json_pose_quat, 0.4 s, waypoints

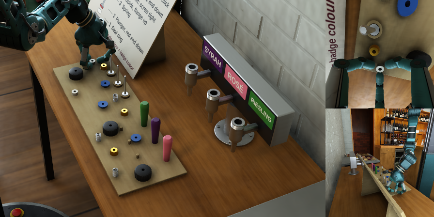R 135 427 7, 0 0 -100, -86 -51 0, 26, tips 0 -21 136, 19 11 136, -18 11 136. Base. Camera 709 -799 1010, -20 72 -66, 95 30 4
{"arm": {"position": [0.135, 0.427, 0.007], "rotation": [0.000, 0.868, -0.497, -0.002], "gripper": 0.026, "thumb": [0.000, -0.021, 0.136], "index": [0.019, 0.011, 0.136], "middle": [-0.018, 0.011, 0.136]}, "base": [0.000, 0.000, 0.000]}

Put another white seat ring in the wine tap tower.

{"arm": {"gripper": 0.015, "thumb": [0.000, -0.016, 0.136], "index": [0.015, 0.009, 0.136], "middle": [-0.014, 0.009, 0.136]}, "base": [0.000, 0.000, 0.001]}
